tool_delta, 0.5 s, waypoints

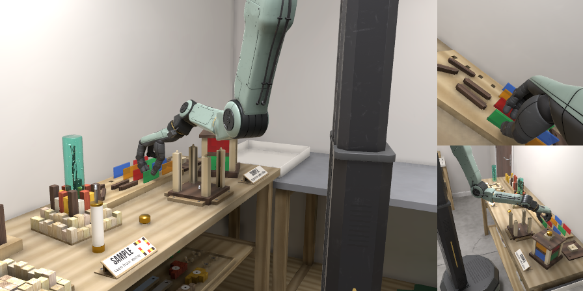R -233 426 1549, -16 98 8, -88 -18 44, 16, tips 19 39 149, 31 74 150, 8 74 150, -13 48 79. Base. Camera 467, 0 21 98, 100 -1 0

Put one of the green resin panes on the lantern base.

R500499503500500500499t500499500i500500500m500500500r500500500 B500500500
